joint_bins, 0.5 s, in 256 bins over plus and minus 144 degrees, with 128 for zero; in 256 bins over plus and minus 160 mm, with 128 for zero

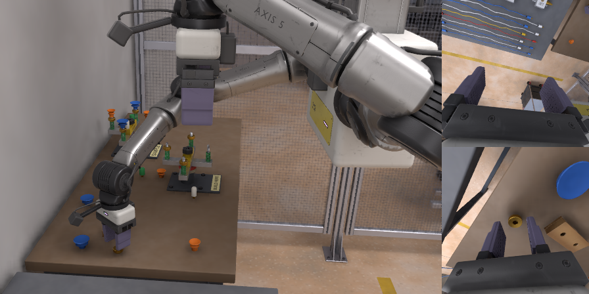R joints 75 -1 -109 54 -92 66 14, 578 42 890, 0 0 -100, 70 -71 0, 39. L joints 154 72 -123 106 116 -112 34, 380 440 1387, 0 0 -100, 0 -100 0, 94. Torso joints 447. Base. Camera 379 1058 1592, -5 -92 -40, -100 4 4

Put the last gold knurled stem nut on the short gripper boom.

126 127 128 125 127 127 127 0 128 128 128 128 128 128 128 255 128 128 128 128
